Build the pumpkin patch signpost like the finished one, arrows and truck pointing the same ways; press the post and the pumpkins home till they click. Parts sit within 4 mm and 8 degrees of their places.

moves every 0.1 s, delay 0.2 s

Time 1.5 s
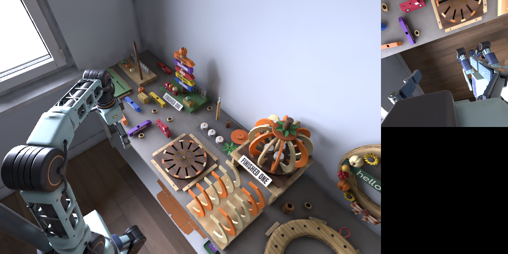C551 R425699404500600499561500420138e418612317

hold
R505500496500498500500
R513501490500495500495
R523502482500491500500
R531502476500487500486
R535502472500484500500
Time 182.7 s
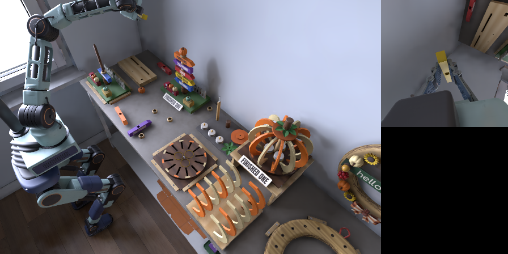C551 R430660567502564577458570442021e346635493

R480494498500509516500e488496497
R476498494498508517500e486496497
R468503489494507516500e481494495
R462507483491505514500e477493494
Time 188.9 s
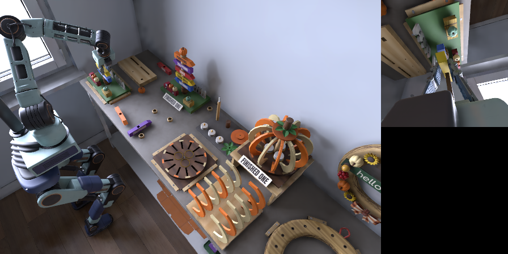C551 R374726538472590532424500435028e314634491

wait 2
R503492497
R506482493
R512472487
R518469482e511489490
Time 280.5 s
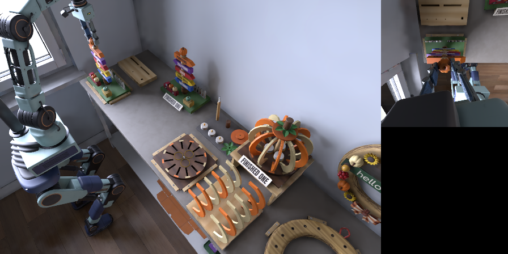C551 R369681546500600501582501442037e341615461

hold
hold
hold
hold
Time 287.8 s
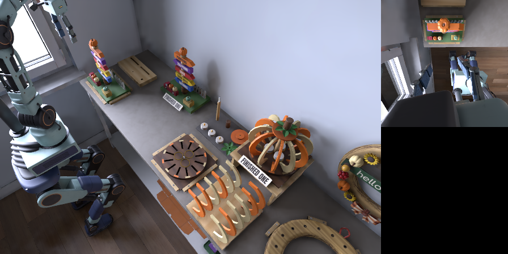C551 R348665528499600500582500442079e334610442

hold
hold
hold
hold
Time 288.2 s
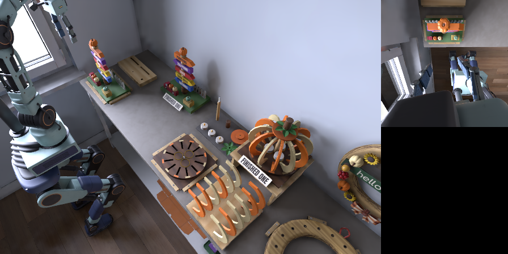C551 R348665528499600500582500442079e334610442

done
